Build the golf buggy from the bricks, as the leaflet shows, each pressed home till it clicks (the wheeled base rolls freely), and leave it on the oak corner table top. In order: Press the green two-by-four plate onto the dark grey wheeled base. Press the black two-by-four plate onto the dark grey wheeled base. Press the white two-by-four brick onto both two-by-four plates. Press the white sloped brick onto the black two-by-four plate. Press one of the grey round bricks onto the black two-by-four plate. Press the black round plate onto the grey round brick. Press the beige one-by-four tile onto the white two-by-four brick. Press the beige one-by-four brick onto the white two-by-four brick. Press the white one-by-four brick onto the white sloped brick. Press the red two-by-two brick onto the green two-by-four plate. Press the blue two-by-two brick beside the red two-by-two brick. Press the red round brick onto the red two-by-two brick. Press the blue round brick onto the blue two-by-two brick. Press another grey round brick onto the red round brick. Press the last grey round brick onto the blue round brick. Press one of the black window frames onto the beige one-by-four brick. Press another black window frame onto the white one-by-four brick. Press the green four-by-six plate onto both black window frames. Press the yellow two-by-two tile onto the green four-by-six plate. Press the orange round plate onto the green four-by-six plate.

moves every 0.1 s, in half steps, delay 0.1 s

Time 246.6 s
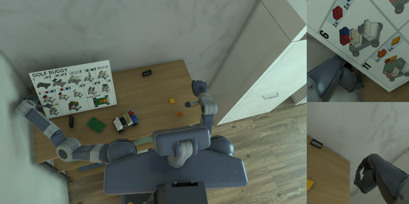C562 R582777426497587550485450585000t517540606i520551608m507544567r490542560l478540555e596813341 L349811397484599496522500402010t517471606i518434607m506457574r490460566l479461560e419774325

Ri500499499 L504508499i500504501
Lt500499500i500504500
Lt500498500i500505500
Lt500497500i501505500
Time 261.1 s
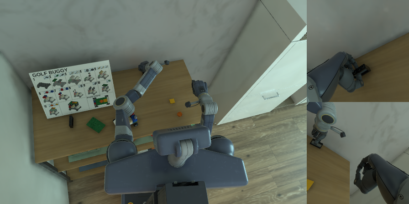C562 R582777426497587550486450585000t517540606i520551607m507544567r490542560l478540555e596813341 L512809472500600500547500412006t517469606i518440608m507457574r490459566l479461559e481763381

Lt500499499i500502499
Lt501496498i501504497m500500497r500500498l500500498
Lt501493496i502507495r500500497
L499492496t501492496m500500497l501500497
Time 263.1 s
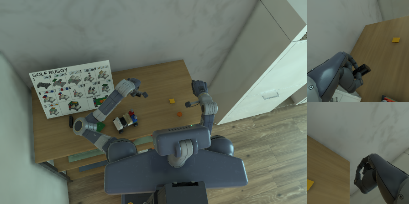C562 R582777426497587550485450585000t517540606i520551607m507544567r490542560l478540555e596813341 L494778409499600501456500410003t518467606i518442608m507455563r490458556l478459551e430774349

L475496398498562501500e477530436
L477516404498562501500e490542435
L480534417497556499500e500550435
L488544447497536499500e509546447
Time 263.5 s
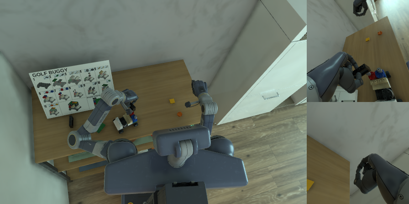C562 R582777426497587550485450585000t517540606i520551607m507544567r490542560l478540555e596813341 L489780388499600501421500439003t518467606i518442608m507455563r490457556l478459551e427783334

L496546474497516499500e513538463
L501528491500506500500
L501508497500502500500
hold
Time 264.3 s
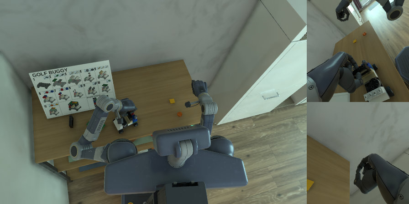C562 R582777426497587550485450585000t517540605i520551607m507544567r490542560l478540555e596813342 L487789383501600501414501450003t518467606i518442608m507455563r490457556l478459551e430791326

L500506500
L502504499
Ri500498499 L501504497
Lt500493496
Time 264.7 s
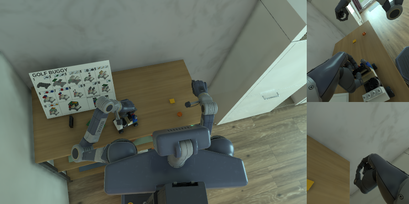C562 R582777426497587550485450585000t517540605i520552607m507544567r490542560l478540555e596813342 L487790383502600501413502450003t518467606i518442608m507455563r490457556l478459551e431792326

hold
hold
hold
L501506497
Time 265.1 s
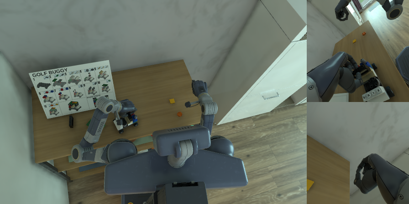C562 R582777426497587550485450585000t517540605i520551607m507544567r490542560l478540555e596813342 L487791383502600501413502450003t518467606i518442608m507455563r490457556l478459551e431792325

L501510497t501488494i503513493
L501512497t501484491i503517490
L501514497
L501514497
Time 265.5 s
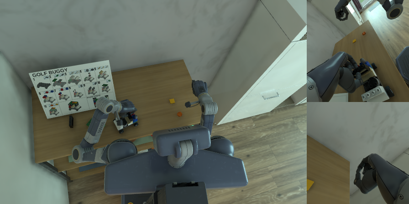C562 R582777426497586550485450585000t517540605i520551607m507544567r490542560l478540555e596813342 L487792383502600501413502450002t518466605i519442607m507455563r490457556l478459551e432793324

L499514498t501485493
hold
L501510497
L501506497
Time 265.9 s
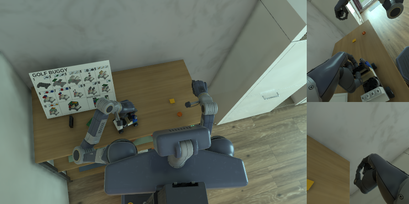C562 R582777426497586550485450585000t517540605i520551607m507544567r490542560l478540555e596813342 L487792383502600502414503450002t518465604i520442607m507455563r490457556l478459551e432793324

L501502497500502500500
hold
hold
hold
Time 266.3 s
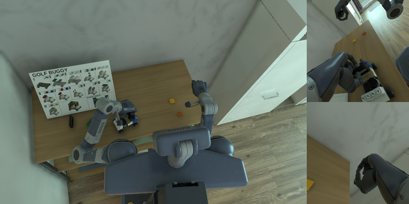C562 R582777426497587550485450585000t517540605i520551607m507544567r490542560l478540555e596813342 L487792383502600502413503450002t518465605i520442607m507455563r490457556l478459551e432793324

L501502497t501491496i501511494
Rt500501499 L501500497t500498499i500502499
L501500497t500501500i500499500
L501498497t500503501i500498499
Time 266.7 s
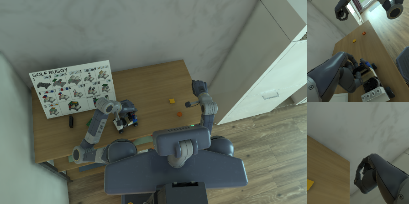C562 R582777426497587550485450585000t517540605i520551607m507544567r490542560l478540555e596813342 L487792383502600502413503450003t518466605i520440608m507455563r490457556l478459551e432793325

Lt500505501i500498499
L501496497t499506501i499494500m500500502r500501501l500501501
L501494497t499508500i498492500m500501506r500503503l501502503
L501492497t499504500i498494500m500502507r500502506l500502505
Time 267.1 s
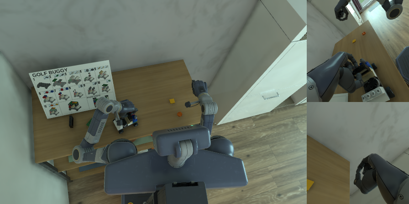C562 R582777426497587550485450585000t517540605i520551607m507544567r490542560l478540555e596813342 L487791383502600502413503450011t518472606i519435607m507456564r490458557l478459551e432793325

L501486497m500501507
L499478498m499500505r500500503l500500502
L487468499500502500500m499499504r500500502l501500502
L471464497500504500500r500500502e476468505
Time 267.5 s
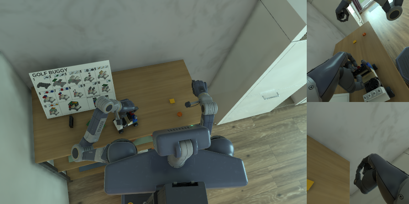C562 R582777426497586550485450585000t517540605i520551607m507544567r490542560l478540555e596813342 L487788383502600501413503451015t517475606i518431607m506457572r490460562l478461556e429789327

L442466495500508500500r500500502e457450478
L412470496498512501500r500500502l500500502e446436457
L396478494498514501500r500500502e452436444
L389486492500514500500r500500502l500500502e459438441
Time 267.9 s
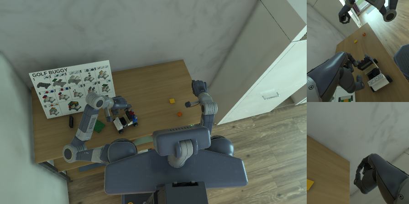C562 R582777426497586550485450585000t517540605i520551607m507544567r490542560l478540555e596813342 L475781382502600501410502456016t517474606i518431607m506456574r490460564l479461558e422780322

L386494494501514502500e468442446
L386500494499514503500e474438456
L388506495499514503500e478436466
L388512493499514503500e482436475
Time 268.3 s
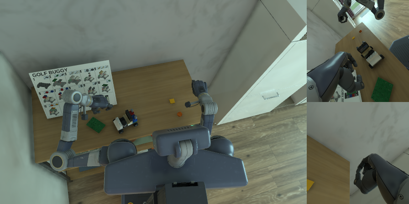C562 R582777426497586550485450585000t517540605i520551607m507544567r490542560l478540555e596813341 L446780381502600500406502467016t517474606i518431607m506456574r490460566l479461560e413764308

L388518493501514502500e486442486
L390526494501514502500e491454499
L395536494499514503500e494460511
L402546496499514503500e496470523
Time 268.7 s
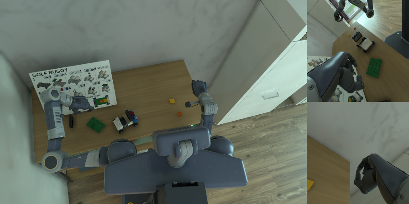C562 R582777426497586550485450585000t517540605i520551607m507544567r490542560l478540555e596813342 L420785380502600500403501477016t517474606i518431607m506456574r490460566l479461560e411753307

L417558496501514504500e499494530
L436566495501512504500e502512532
Rt501502500 L464562497e502518523
L487548499
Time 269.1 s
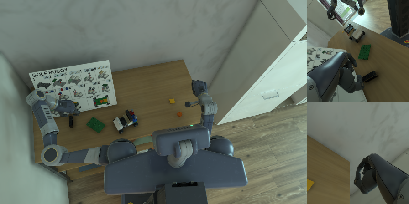C562 R582777426497587550485450585000t517540605i520551607m507544567r490542560l478540555e596813342 L403798379501600500401501486016t517474606i518431607m506456574r490460566l479461560e411754313

L497524499
L502506499
hold
hold
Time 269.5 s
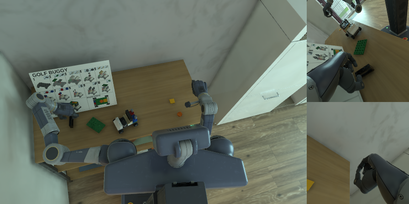C562 R582777426497586550485450585000t517540606i520551607m507544567r490542560l478540555e596813341 L402803379500600500401500486016t517474606i518431607m506456574r490460566l479461560e411755313

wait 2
L503498497
hold
L504498499
hold
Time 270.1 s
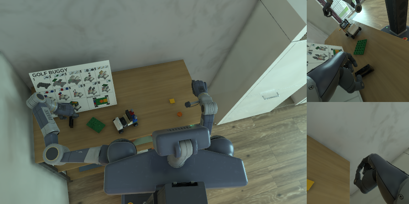C562 R582777426497587550485450585000t517540606i520551607m507544567r490542560l478540555e596813341 L402803379500600500401500486016t517474606i518431607m506456574r490460566l479461560e411755313

hold
hold
Rt500501499 L504502494t500499500i499501500
L505508490500498500500t500495499i500504499m500500499r500500498l500500499
L505512490t500499500i500501500m501500500r499500500l501500500
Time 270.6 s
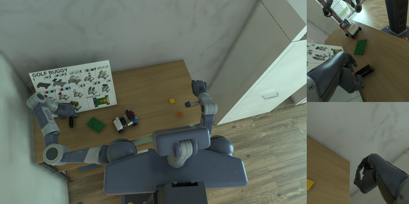C562 R582777426497587550485450585000t517540606i520551607m507544567r490542560l478540555e596813341 L403804378500600500401500486015t517474606i517431607m506456574r490460566l479461560e411756312

L503516492t501495499i501505499m500500498r500500498l500500498
L502518495t500501500i500501500m500500501r500500501l500500501
L503516497t501497499i501504499m500500499r500500499l500500499
Lt500502501i500499501m500500502r500500501l500500501
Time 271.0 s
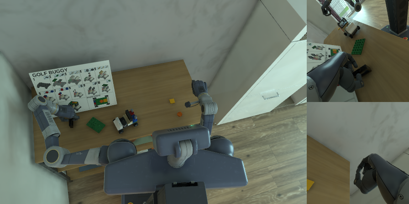C562 R582777426497587550485450585000t517540605i520551607m507544567r490542560l478540555e596813341 L403808377500600500401500485010t517470605i518435607m506456573r490460565l479461558e412758311

L501500497m500500501
Li499498501
hold
Lt500496500i500504500
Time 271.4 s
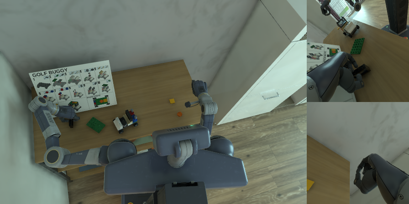C562 R582777426497587550485450585000t517540605i520551607m507544567r490542560l478540555e596813341 L403809377500600500401500485012t517472606i517434608m506457574r490460566l478461559e412759311

hold
Lt500496500i501505500
Lt500497500i501505500
Li500505500
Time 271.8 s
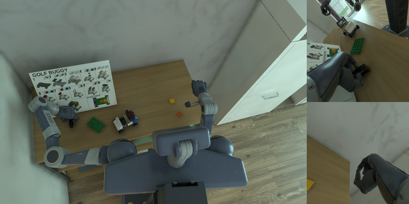C562 R582777426497587550485450585000t517540605i520551607m507544567r490542560l478540555e596813341 L403809377500600500401500485006t518468606i518438608m506457574r490460566l478461559e412759311

Lt500501500i500501500
Lt500499498i500502498m500500499r500500499l501500499
Lt501495497i501505497m500500497r500500497l501500497
Lt501493496i501507496
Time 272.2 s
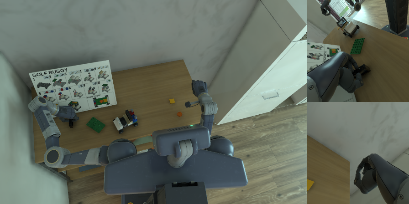C562 R582777426497587550485450585000t517540605i520551607m507544567r490542560l478540555e596813341 L403809377500600500401500485004t518468605i518441607m506457573r490460565l479461558e412759311

Lm500500497r500500497
Lt500493498i501508497m500500497r500500497l501499498
Lm500500497l501499498
Rt500502500 Lm500500497r500500497l500499498
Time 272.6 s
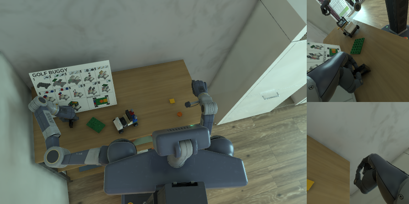C562 R582777426497587550485450585000t517540605i520551607m507544567r490542560l478540555e596813341 L403809377500600500401500485003t517466606i518441608m506457569r490460561l479460555e412759311

Lt501493497m500500497r500500497l500500498
L502490499
L504480499i502508496m500500497r500499498l500499498
L510464498500498500500
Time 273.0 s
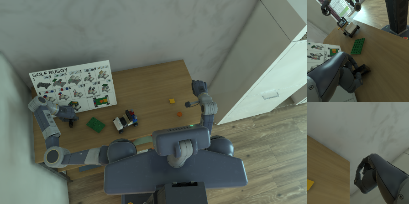C562 R582777426497587550485450585000t517540606i520551607m507544567r490542560l478540555e596813341 L403807377500600500401500485002t518466606i518441608m506456566r490460558l479460553e412758311

L523450498500496500500e495478487
L552440497500492500500m500499498r500499499l500499499e496478469
L582438496500486500500
L605448493500484500500
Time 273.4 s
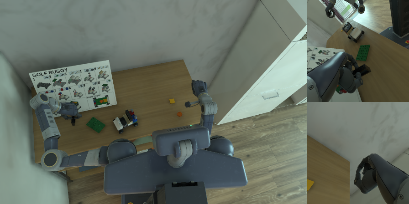C562 R582777426497587550485450585000t517540606i520551607m507544567r490542560l478540555e596813342 L411796377500600500402500480003t518466606i519441608m506456563r490459557l478458552e411755307

L616460493500482500500r499499499l500500499e505506459
L621470495501482497500e505502468
L625480496501482497500e505506479
L626486493499482498500e503508486
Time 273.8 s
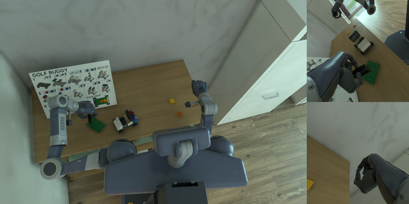C562 R582777426497587550485450585000t517540606i520551607m507544567r490542560l478540555e596813342 L440788376499600500406499466003t518466606i519441608m506455563r490458556l478458551e412755297

L624490494501482497500e502504493
L619496496502482499500e499502503
L610500495502482499500e497496514
L587506496501486497500e498498516
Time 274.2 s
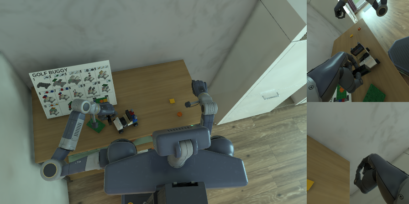C562 R582777426497587550485450585000t517540606i520551607m507544567r490542560l478540555e596813342 L466787375499600500412499453003t518466606i519441608m506455563r490458556l478458551e412755297

L557510497501490497500e499500513
L530506499
hold
hold
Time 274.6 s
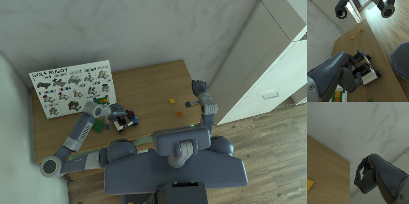C562 R582777426497587550485450585000t517540606i520551607m507544567r490542560l478540555e596813342 L474788374500600500414500450003t518466606i519441608m506455563r490458556l478458551e412754299

hold
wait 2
L499500498
hold
hold
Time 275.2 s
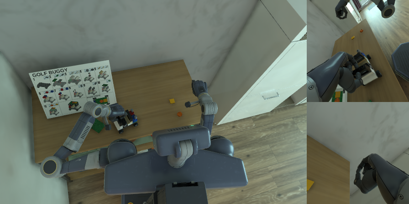C562 R582777426497587550485450585000t517540606i520551607m507544567r490542560l478540555e596813342 L474789374500600500414500449003t518466606i519441608m506455563r490458556l478458551e412755299

Rt500501499 L502500499
Ri500499499
L502500499500498500500
Rt501501499 L499500498505494496500
L499502498507490491500
L501502497506492493500
